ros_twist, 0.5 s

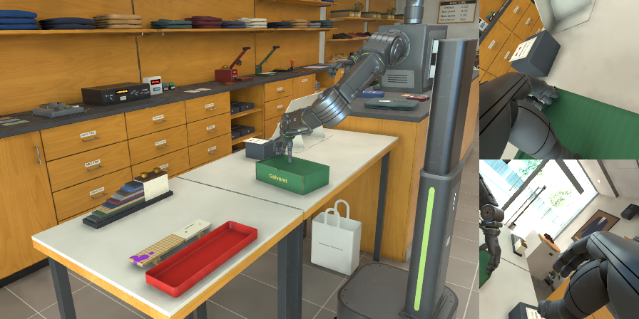R 417 -151 1170, 20 53 -83, 28 78 56, 39, tips 12 14 104, 18 65 105, 3 65 106, -11 65 102, -23 67 91. L 429 251 887, 3 -2 -100, -79 61 -4, 81, tips 13 10 103, 18 -89 104, 4 -90 106, -11 -90 102, -24 -88 86. Base. Camera -438 1532 1372, 63 -72 -31, -76 -65 -3

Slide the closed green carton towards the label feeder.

right_twist: {linear: {x: 0.001, y: -0.001, z: 0.000}, angular: {x: 0.00, y: 0.00, z: 0.00}}
right_gripper: {position: 0.038}
right_thumb: {thumb_x: 0.000, thumb_y: 0.000, thumb_z: 0.000}
right_index: {index_x: 0.000, index_y: 0.000, index_z: 0.000}
right_middle: {middle_x: 0.000, middle_y: 0.000, middle_z: 0.000}
right_ring: {ring_x: 0.000, ring_y: 0.000, ring_z: 0.000}
right_little: {little_x: 0.000, little_y: 0.000, little_z: 0.000}
left_twist: {linear: {x: 0.063, y: -0.044, z: 0.001}, angular: {x: 0.00, y: 0.00, z: -0.35}}
left_gripper: {position: 0.081}
left_thumb: {thumb_x: 0.000, thumb_y: 0.000, thumb_z: 0.000}
left_index: {index_x: 0.000, index_y: 0.000, index_z: 0.000}
left_middle: {middle_x: -0.001, middle_y: 0.002, middle_z: 0.000}
left_ring: {ring_x: 0.000, ring_y: 0.000, ring_z: 0.000}
left_little: {little_x: 0.000, little_y: 0.000, little_z: 0.000}
cmd_vel: {linear: {x: 0.000, y: 0.000}, angular: {z: 0.000}}
